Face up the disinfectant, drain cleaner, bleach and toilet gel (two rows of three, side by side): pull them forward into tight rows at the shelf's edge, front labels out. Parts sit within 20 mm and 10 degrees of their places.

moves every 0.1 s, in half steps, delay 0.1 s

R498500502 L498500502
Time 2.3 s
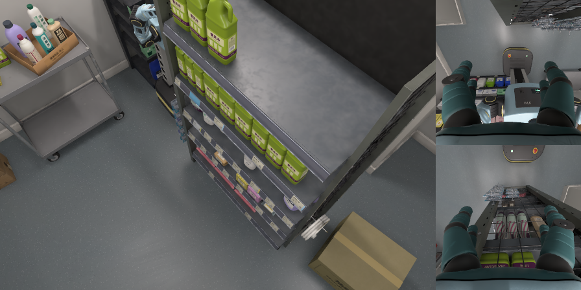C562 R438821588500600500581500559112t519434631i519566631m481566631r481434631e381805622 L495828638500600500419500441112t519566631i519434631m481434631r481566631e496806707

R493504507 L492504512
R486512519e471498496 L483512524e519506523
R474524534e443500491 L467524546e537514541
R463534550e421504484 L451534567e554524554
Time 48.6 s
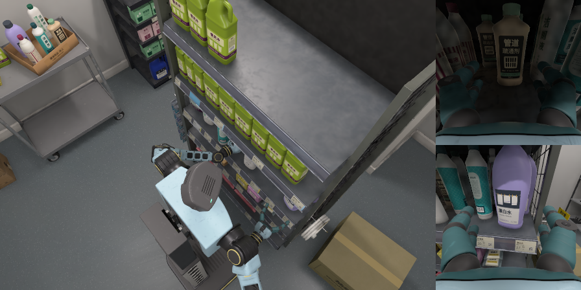C562 R560885358569500572572499431111t519437631i519563631m481563631r481437631e528850250 L533887471582500557557500418093t518555631i519446631m481445631r481554631e417860430

hold
L500500500
hold
hold
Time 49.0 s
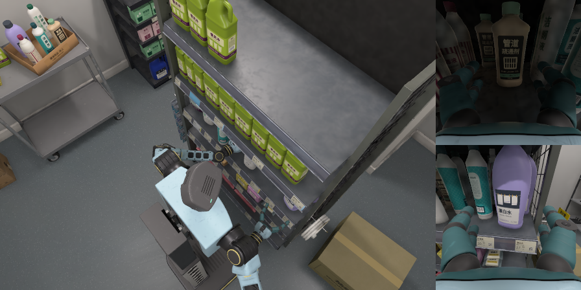C562 R560885357569500572572499431111t519437631i519563631m481563631r481437631e528850250 L534887471583500556556500417093t518555631i519446631m481445631r481554631e418860431

L511500504
L525498511
L544498524
L558498533
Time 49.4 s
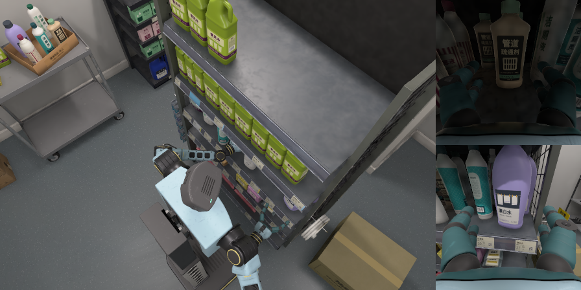C562 R560885357569500572572499431111t519437631i519563631m481563631r481437631e528850250 L536887472583500556556500417093t518555631i519446631m481445631r481554631e419861430

L570500541
L575500546
L569498547500500500500
L558498543
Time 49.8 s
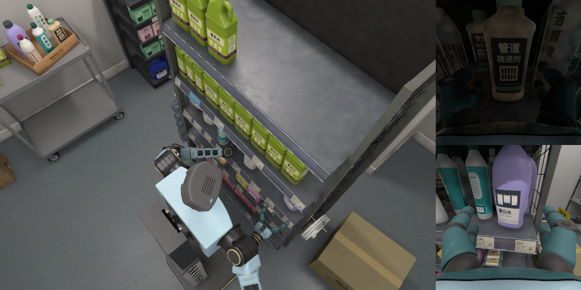C562 R560885357569500572572499431111t519437631i519563631m481563631r481437631e528850250 L547888479583500556556500417093t518555631i519446631m481445631r481554631e430863431

L544498536
L532498528
L520498518
hold
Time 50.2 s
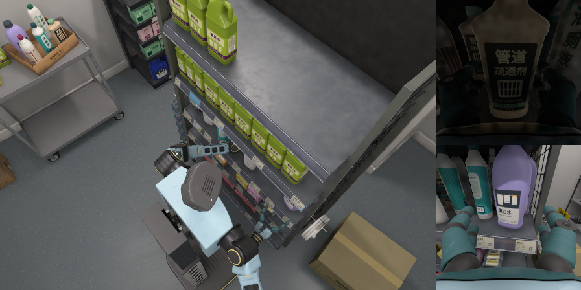C562 R560885357569500572572499431111t519437631i519563631m481563631r481437631e528849250 L555888485583500556556500417093t518555631i519446631m481445631r481554631e440862432

hold
Lt500495500i500507500m500506500r500494500
Lt500489500i500513500m500512500r500488500
Lt500495500i500513500m500512500r500493500
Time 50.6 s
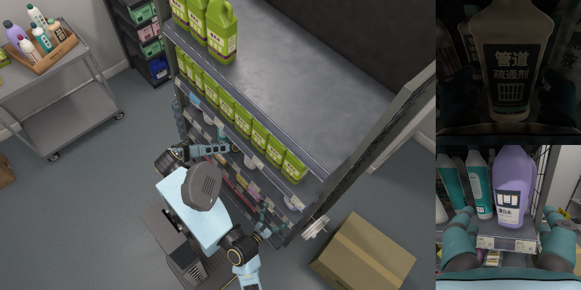C562 R560885357569500572572499431111t519437631i519563631m481563631r481437631e528849250 L556887485583500556556500417088t518553631i519448631m481447631r481553631e441862433

Lt500504500i500501500m500512500r500503500
Lt500491501i500515501m500512501r500486501
Lt500479500i500528499m500525499r500469499
Lt500469498i500539494m500536495r500455494
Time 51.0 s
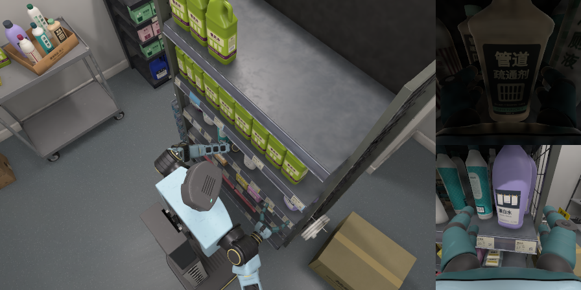C562 R560885358569500572572499431111t519437631i519563631m481563631r481437631e528849250 L556887485583500556556500417082t518552631i519453631m481453631r481552631e441862433

L498490498m500537495
L496484499i500540493m500538494
Lt500473498r500459494
L498486498
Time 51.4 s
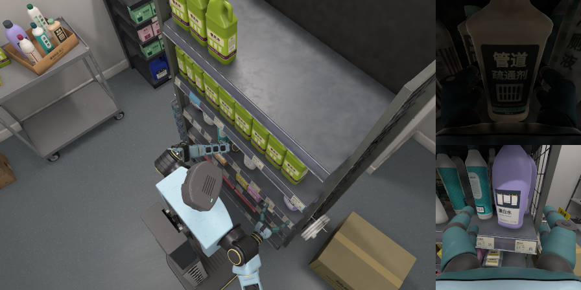C562 R560885358569500572572499431111t519437631i519563631m481563631r481437631e528850250 L556887485583500556556500417080t518549631i519453631m481453631r481549631e441862433

hold
hold
L500492498
hold
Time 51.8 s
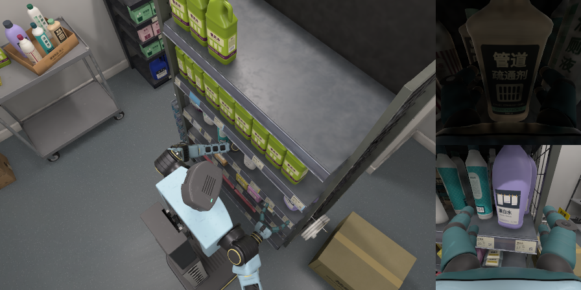C562 R560885358569500572572499431111t519437631i519563631m481563631r481437631e528849250 L556886485583500556556500417080t518549631i519453631m481453631r481549631e440862433

hold
L498496498
hold
hold
L498496498
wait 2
R484500513500502500500 L484496491e485496505
R470500531500506502500i500498501r500501500 L468496482
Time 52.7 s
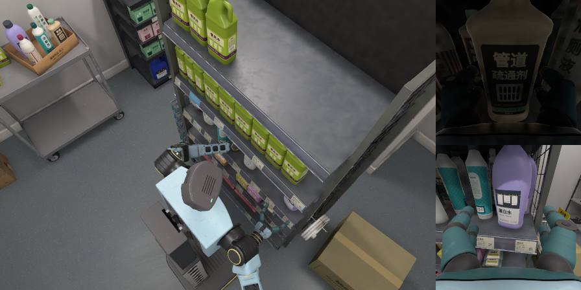C562 R560885358569500572572499431111t519437631i519563631m481563631r481437631e528849250 L556886485583500556556500417080t518549631i519453631m481453631r481549631e440862433

R450500555500510502500t500504501i500492502m500494502r500507502 L444496469
R435498573500512500500t500504500i500495500m500496500r500504500 L426496458
R426498585500514500500t500510500m500490500r500509500 L407496446
R421498590500514500500t500503499i500498499m500493499r500502499 L395496438
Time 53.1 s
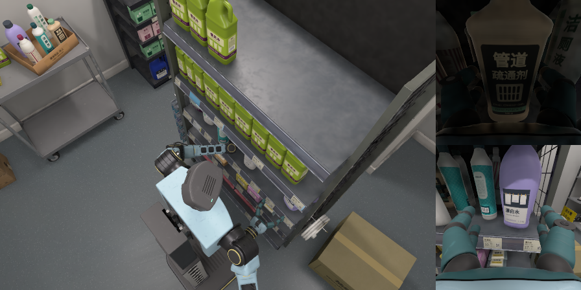C562 R554885365573500569569500427103t519439632i519559632m481560632r481440632e520857256 L549886481583500556556500417080t518549631i519453631m481453631r481549631e432862432

R426498587500512500500t500503499i500496499m500498499r500503499 L389496427e390474492
R434498577500510500500t500502499i500496500m500498499r500503499 L388496423e394466493
R447498562500508500500t500506501i500492502m500494501r500508501 L391496416e400460492
R458498545500506500500t500515501i500478502m500478501r500522501 L394496414e410456490
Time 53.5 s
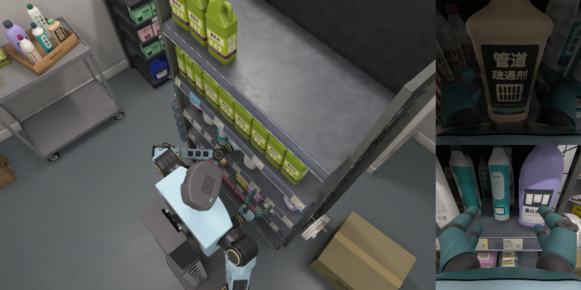C562 R543885378578500563563499422094t519445631i519555631m481555631r481445631e506867270 L532886471583501556556500417080t518549631i519453631m481453631r481549631e415859431

R475498528t500501500i500499500m500500499r500501500 L394496412e416450491
Rm500505499r500495499 L392496412e423444493
Rt500493499i500510498 L391496416e432442496
L394496420e441440500
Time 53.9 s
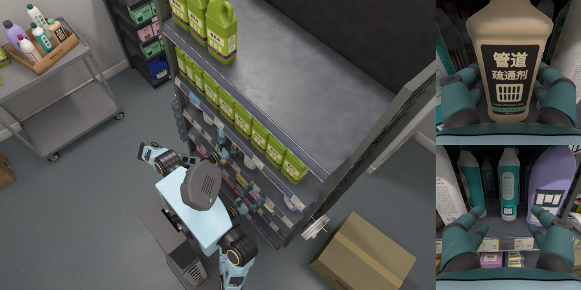C562 R538885385580500560560499420081t519450631i519547632m481548632r481453632e502870277 L514886458583501556556500417080t518549631i519453631m481453631r481549631e401851430

L401496428
R499500496t500499500 L414498438
L431498451
L447498462
